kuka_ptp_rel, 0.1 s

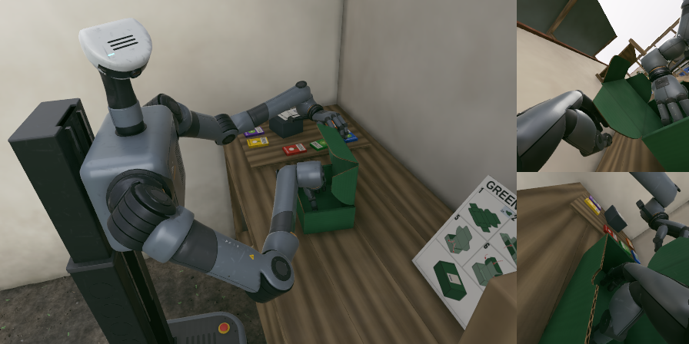R joints 46 16 -61 93 41 -56 -5, 527 159 840, 20 1 -98, 23 97 5, 83, tips 16 -5 123, 28 94 125, 6 94 125, -17 95 121. L joints 34 40 11 61 113 -87 -76, 642 310 970, 27 -68 -68, -23 64 -73, 10, tips 17 -33 123, 25 -60 125, 6 -60 125, -14 -61 121. Torso joints 637. Base. Camera 249 -738 1613, 8 82 -57, 99 -15 -6

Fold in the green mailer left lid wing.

R: GRIP(66.7)
R: SET_thumb({thumb_x 0.1, thumb_y 1.1, thumb_z 0.0})
L: PTP_REL {A1 -2.02, A2 0.10, A3 0.51, A4 2.82, A5 0.64, A6 -0.04, A7 0.85}
L: GRIP(10.8)
